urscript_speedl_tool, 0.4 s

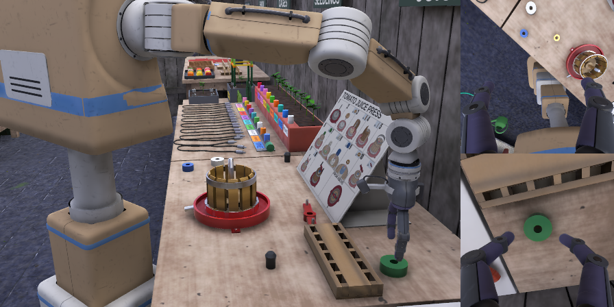R 331 466 808, -1 100 0, 16 0 99, 67, tips 0 -43 146, 0 41 147. L -163 112 1345, 0 100 0, 77 0 -64, 126, tips 0 75 146, 0 -74 147. Base. Camera 533, -1 31 95, 100 2 0

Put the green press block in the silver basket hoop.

speedl(in_tool([-0.005, -0.002, 0.023, -0.01, -0.01, 0.02]), a=5) # right
rq_move(118) # right
set_thumb([0.000, 0.000, 0.000]) # right
set_index([0.000, 0.000, 0.000]) # right
speedl(in_tool([0.000, -0.001, 0.000, 0.00, 0.00, 0.00]), a=5) # left
rq_move(0) # left
set_thumb([0.000, 0.000, 0.000]) # left
set_index([0.000, 0.000, 0.000]) # left
set_base([0.000, 0.000, 0.000])
